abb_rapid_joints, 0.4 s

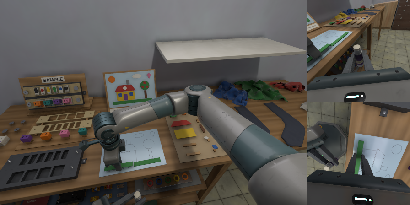R joints 78 7 -94 111 -103 89 15, 443 75 825, 0 0 -100, 100 -2 0, 19. L joints 54 43 -126 141 -41 -51 -97, 320 2 775, 42 -80 -42, -88 -47 0, 27. Torso joints 670. Base. Head -12 39. Camera 139 -16 1406, 76 -16 -63, -21 -98 0
T_ROB_R: MoveAbsJ [78.5,7.2,-93.8,110.7,-102.8,89.1,14.9], vmax, fine, tool0;
T_ROB_R: g_MoveTo 18.9;
T_ROB_L: MoveAbsJ [54.1,42.9,-126.4,140.5,-41.3,-51.2,-97.1], vmax, fine, tool0;
T_ROB_L: g_MoveTo 26.7;
Set_torso [669.8];
Set_base [0.0,0.0,0.0];
Set_head [-11.9,39.0];

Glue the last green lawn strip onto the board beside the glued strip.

T_ROB_R: MoveAbsJ [77.6,7.2,-94.6,110.3,-103.9,88.5,14.9], vmax, fine, tool0;
T_ROB_R: g_MoveTo 11.1;
T_ROB_L: g_MoveTo 0.3;
